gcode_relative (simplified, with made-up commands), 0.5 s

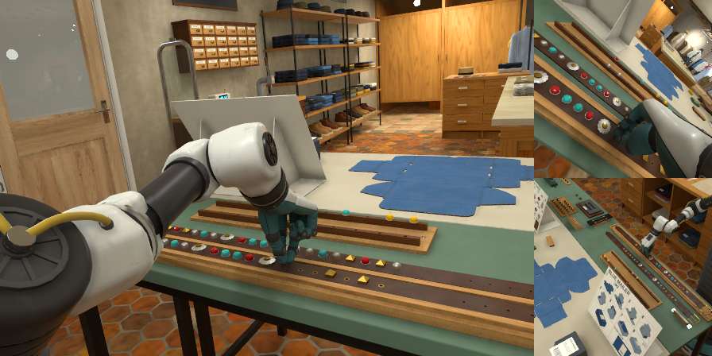R 404 -388 41, 0 0 -100, 100 6 0, 0, tips 15 43 124, 23 50 125, 6 48 123, -10 40 63, -21 40 56. Base. Camera -109 -705 343, 81 53 -27, 52 -85 -10

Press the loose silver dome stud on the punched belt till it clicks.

G91 G1 X-3.3 Y0.6 Z-17.6
M100 (thumb) 1.3 7.1 -3.8
M100 (index) -1.0 -3.4 -2.3
M100 (middle) -1.0 -1.7 -1.2
M100 (ring) 0.1 1.0 -3.6
M100 (little) -1.0 1.0 -3.0
